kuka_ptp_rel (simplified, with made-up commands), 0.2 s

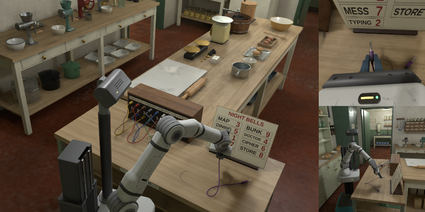R joints -48 29 95 28 37 -56, 442 513 101, 5 46 -88, 99 -11 -1, 13. Torso joints 390. Base. Camera 412 -926 1297, -19 82 -54, 96 26 6

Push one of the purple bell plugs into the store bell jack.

PTP_REL {A1 -5.33, A2 -3.23, A3 2.85, A4 -3.35, A5 -2.38, A6 9.13}
GRIP(0.0)
